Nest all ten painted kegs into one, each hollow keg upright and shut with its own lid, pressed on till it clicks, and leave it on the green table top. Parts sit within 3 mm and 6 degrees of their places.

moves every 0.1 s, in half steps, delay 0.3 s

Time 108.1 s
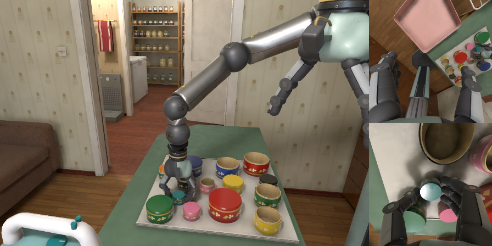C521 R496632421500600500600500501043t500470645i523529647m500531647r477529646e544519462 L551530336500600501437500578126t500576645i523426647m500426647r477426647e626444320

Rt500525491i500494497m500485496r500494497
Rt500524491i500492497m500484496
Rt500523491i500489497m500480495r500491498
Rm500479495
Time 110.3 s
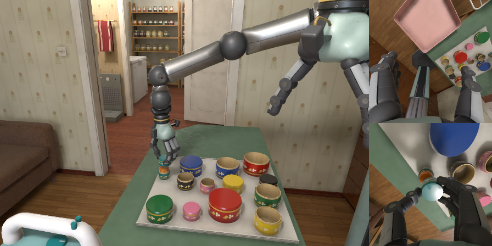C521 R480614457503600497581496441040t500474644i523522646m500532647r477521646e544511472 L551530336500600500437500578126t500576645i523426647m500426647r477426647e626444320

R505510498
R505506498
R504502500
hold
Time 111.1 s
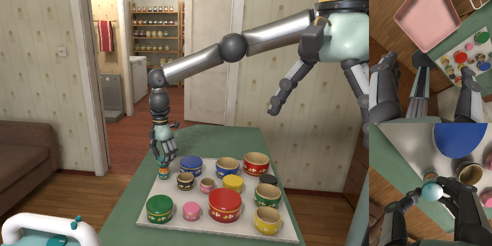C521 R479617459503600498579496438040t500474644i523522646m500532647r477521646e544512470 L551530336500600501437500578126t500576645i523426647m500426647r477426647e626444320

hold
R506496500i500491497m500479494
hold
hold
R507502499
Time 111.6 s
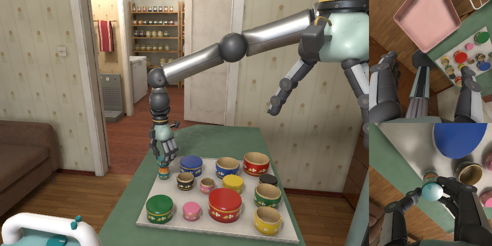C521 R480617459503600498579496438040t500474644i523522646m500532647r477521646e544512470 L551530336500600501437500578126t500576645i523426647m500426647r477426647e626444320

R509508499498502499500
R508514501
R506518500499500502500
R505522498
R505522498
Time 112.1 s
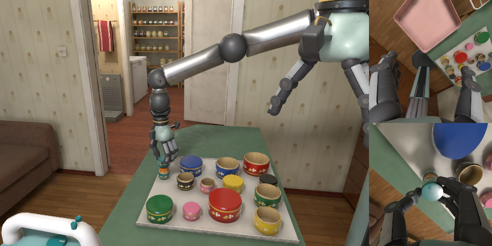C521 R480618459503600497578496438040t500474644i523521646m500532647r477521646e544513470 L552530336500600501437500578126t500576645i523426647m500426647r477426647e626444320

R504518500
R506514500
R509516499
R507516499
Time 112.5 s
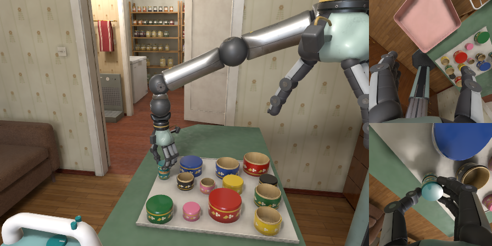C521 R480623459502600497578496438039t500474644i523521646m500532647r477521645e544516467 L552530336500600500437500578126t500576645i523426647m500426647r477426647e626444320

R505508498
R505510498
R505510498i500492498m500478494
hold
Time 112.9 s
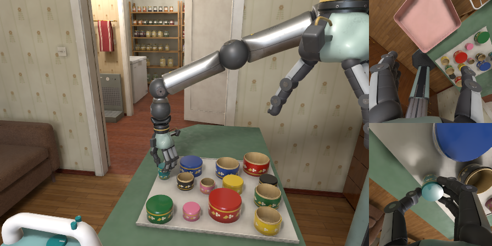C521 R480626459502600497578496438039t500475644i523522645m500532647r477521646e544518463 L552530336500600501437500578126t500576645i523426647m500426647r477426647e626444320

hold
R507504499
R507494499t500523492m500482497
R509472499
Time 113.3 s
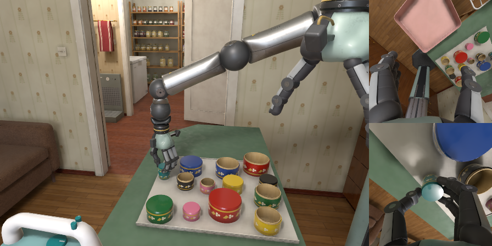C521 R480626459502600497578496438039t500475644i523521645m500532646r477521646e543519460 L552530336500600501437500578126t500576645i523426647m500426647r477426647e626444320

R513446494
R531434487500504500500
R553436476500508500500i500490497m500480496r500491497
R574450467500510500500
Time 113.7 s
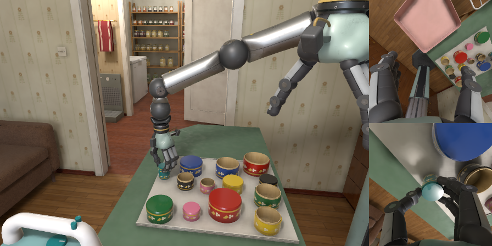C521 R480624458503600497578496438040t500475644i523522646m500533647r477521646e544517466 L551531336501600501438500578126t500576645i523426647m500426647r477426647e626444320

R591470455500512500500
R601486446498514499500
R609494442498514499500
R608496444498514499500
